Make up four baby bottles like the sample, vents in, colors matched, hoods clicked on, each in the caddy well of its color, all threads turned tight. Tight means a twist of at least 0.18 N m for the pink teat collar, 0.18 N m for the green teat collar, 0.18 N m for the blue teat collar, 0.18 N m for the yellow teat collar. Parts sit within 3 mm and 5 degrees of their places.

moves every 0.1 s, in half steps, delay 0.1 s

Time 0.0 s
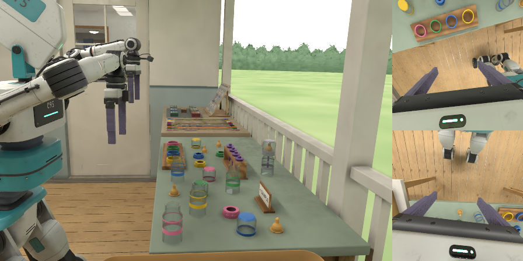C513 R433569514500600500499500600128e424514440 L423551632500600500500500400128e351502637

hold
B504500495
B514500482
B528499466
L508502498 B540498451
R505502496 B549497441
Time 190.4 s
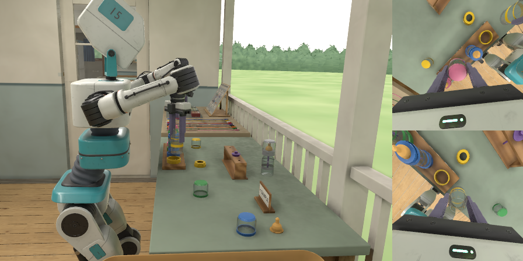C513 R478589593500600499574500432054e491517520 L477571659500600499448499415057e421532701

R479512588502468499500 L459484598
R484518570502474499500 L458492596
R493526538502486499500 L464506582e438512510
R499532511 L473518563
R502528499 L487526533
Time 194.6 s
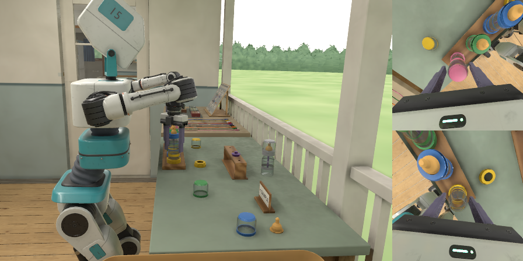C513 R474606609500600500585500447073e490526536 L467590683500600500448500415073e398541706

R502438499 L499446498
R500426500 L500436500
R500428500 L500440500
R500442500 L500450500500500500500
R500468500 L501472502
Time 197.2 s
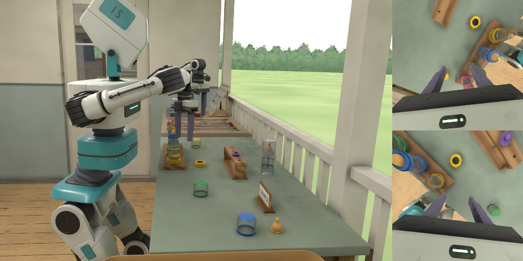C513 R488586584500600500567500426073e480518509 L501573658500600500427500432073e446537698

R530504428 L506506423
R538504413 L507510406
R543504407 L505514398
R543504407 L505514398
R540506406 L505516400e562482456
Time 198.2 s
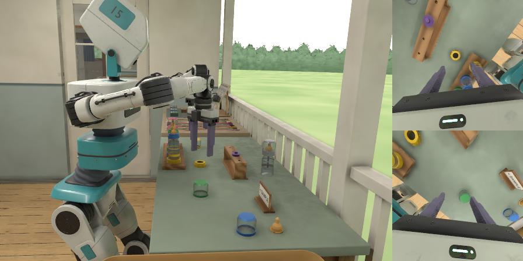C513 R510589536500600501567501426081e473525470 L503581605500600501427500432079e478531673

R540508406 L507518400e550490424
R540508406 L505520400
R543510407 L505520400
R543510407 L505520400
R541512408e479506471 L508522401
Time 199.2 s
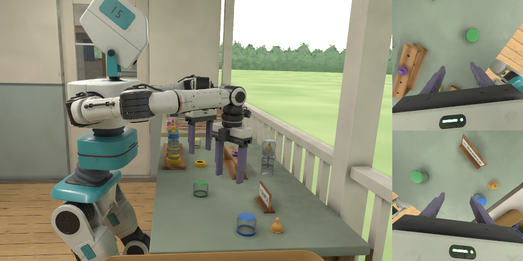C513 R532595485499600501567501426081e464532454 L506593550499600501427500432079e495531624

R542520410 L506530404
R541524414 L507534408
R534532427 L506540423
R525536444 L506542444
R515536473 L503540470
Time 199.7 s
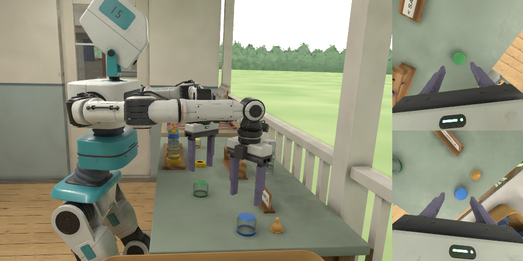C513 R541603463499600501567501426081e467537457 L507603528499600501427500432079e492537601

R506534494 L501536491
R501528502 L502528499
R500520500 L502520501
R500512500 L501510502
R500504500
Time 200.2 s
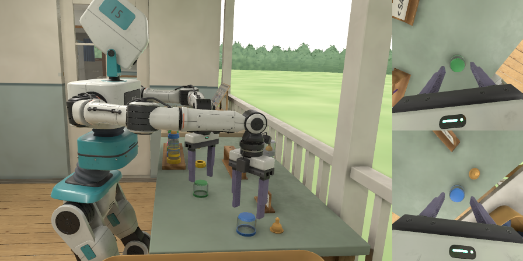C513 R542610462500600500567500426081e467540457 L507609527500600500427500432079e492540601

L500500500
hold
R500502500 L500504500
R499522502 L500522500
R497542505 L501544502e501518498
R499552504 L500552500e501520498
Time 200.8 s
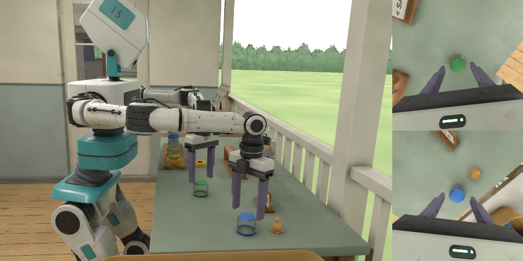C513 R542613463500600500567500426081e467541456 L507613527500600500427500432079e493543601

R501548502 L500548500
R500538500 L500536500
R502522499 L502522499
R500510500 L500512500
hold
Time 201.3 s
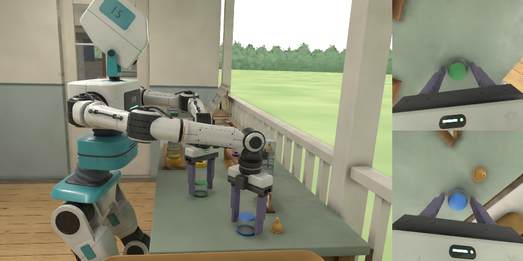C513 R542623463500600500567500426081e468546457 L508623527500600500427500432079e492547600

R500500500
R500500500500500500460 L500498500500500500460
R500500500500500500460 L500498500500500500460
R500500500500500500460 L500500500500500500460
R500500500500500500460 L500500500500500500460
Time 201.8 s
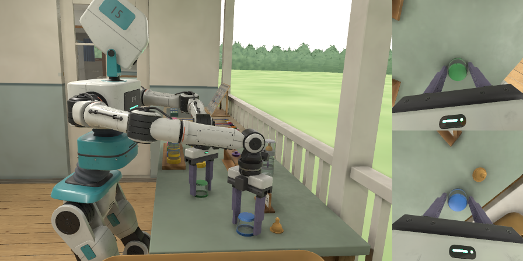C513 R542623463500600500567500426057e468546457 L507623527500600500427500432057e492547600

R500500500500500500490 L500500500500500500490
R500500500500500500490 L500500500500500500490
R500500500500500500490 L500500500500500500490
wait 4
R500480500 L500488500
R500458500 L500474500
R498438501 L500468500
R498428501 L500470500
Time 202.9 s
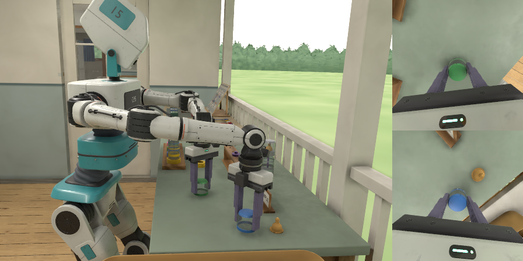C513 R542617463500600500567500426056e467542456 L507619527500600500427500432057e492545600

R500420500 L500480500
R501420502
R501432502
R500446500
R500470500
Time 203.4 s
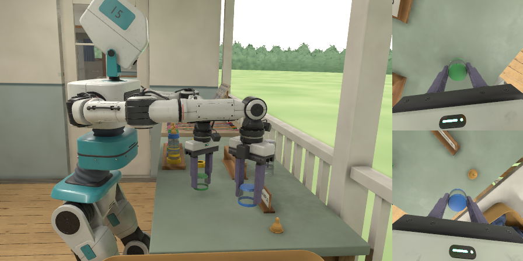C513 R542598463500600500567500426056e467535457 L508616527500600500427500432057e492544600

R500490500 L500500500
hold
hold
B500500501
B500500508
B500500520
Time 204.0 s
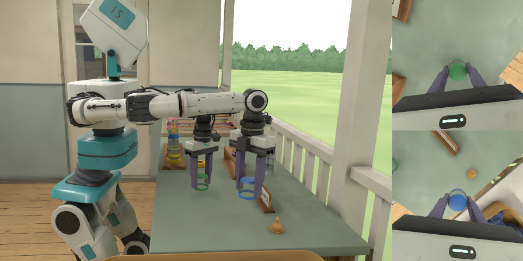C513 R542594464500600500567500426056e468533458 L508616527500600500427500432057e492544601

R501500504 L501500502 B500500534
B500500547
L501500502 B500500558
R502500501 L501500502 B500500566
B500500570
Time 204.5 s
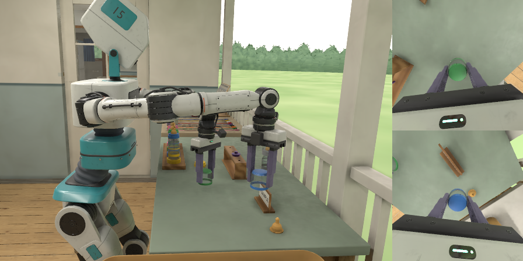C513 R557594489500600500579500438056e487533473 L513616546500600500439500421057e484544618

R501500502 B500500572
B500500571
B500500566
B500500559
B500500549
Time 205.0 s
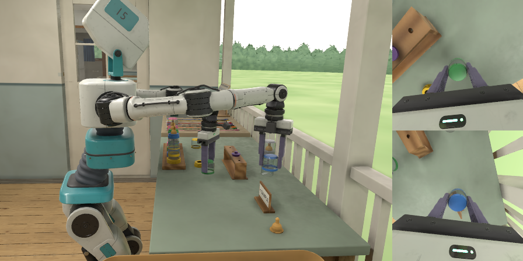C513 R572594533500600500592500461056e509533499 L514616576500600500462500408057e468544638

B500500537
R499500498 B500500523
R501500496 L499500498 B500500510
R500500494 L501500496
hold
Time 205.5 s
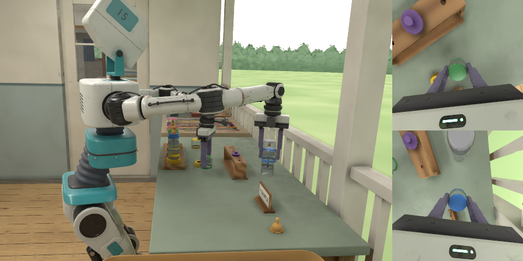C513 R575594550500600500596500470056e513533507 L513616587500600500471500404057e462544643

L500500500
hold
hold
hold
R486484510 L494478508
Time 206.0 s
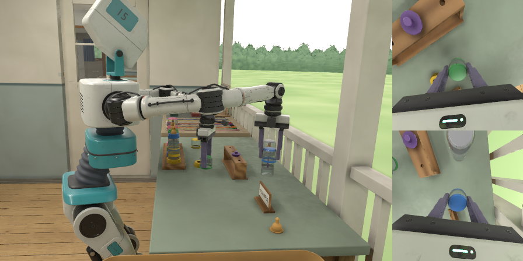C513 R575594549500600500596500470056e513533506 L513616587500600500471500404057e463544643

R470468526 L489452518
R450456540 L478430532
R434456551 L470422545
R426460560 L463424555
R425466563 L457428563e469458564
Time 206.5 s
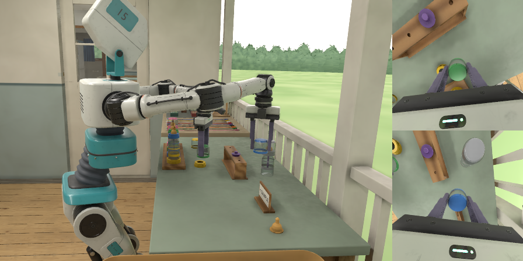C513 R563585559501600500595499470056e512528504 L507600595501600500471500404057e458535655

R423470563 L454436568e464462565
R421474562 L451442571e458470567
R423478563 L447448575
R422480566 L446452577
R421482564 L445458580
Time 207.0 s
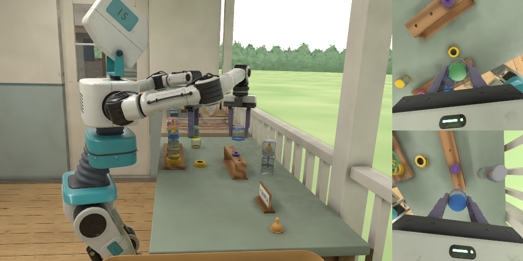C513 R542578577501600500595499470056e512524510 L494584614501600500471500404057e446528674

R421482564 L445460581
R423484563 L445464581
R421486564 L444468584e425478554
R421488564 L444472584e413470552
R420488566e488478556 L442474583e415486545
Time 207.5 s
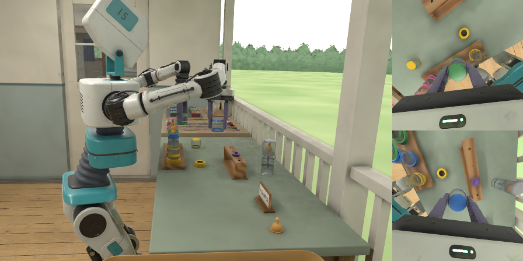C513 R520573594500600500595500470056e511520523 L479574637501600500471500404057e425523691

R422488566 L442478585e421504541
R422490566 L443480586e415502536
R421492564 L443482586e409496530
R419494564 L442484585e413504524
R422494566 L442488585e418518521
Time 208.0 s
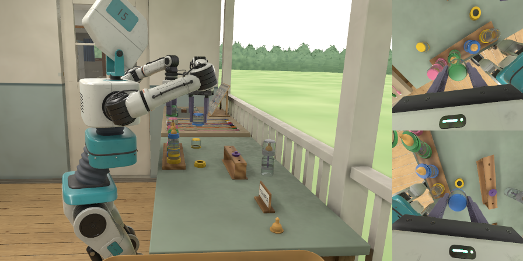C513 R498571612500600499596500470056e505514540 L464568660501600499471500404057e401524700

R422496566 L444494584e423522515
R421498564 L449502574
R423500563 L459508558
R431506556 L478508532
R446514544
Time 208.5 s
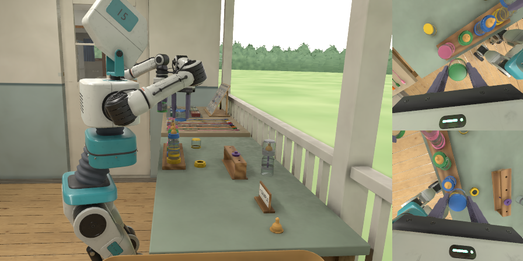C513 R477570630500600499596500470056e494513559 L450568679500600499471499404057e385530703

R470524524 L500500500
R492532507
R500528500
R502520499
R500510500
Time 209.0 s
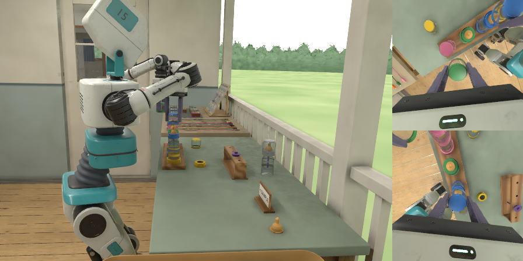C513 R471577634500600500595500470056e494515562 L450568679500600500471500404057e385530703

R500504500
hold
hold
R502526499
R501550498
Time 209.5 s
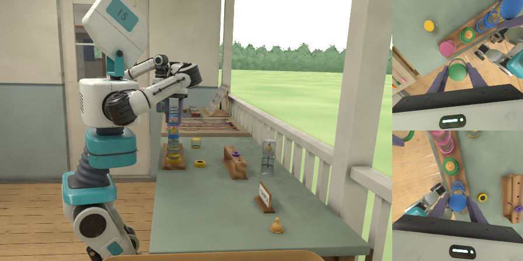C513 R471580634500600500596500470056e494517563 L450568679500600500471500404057e385530703

R502552499
R502542499
R500532500
R500526500
R500522500
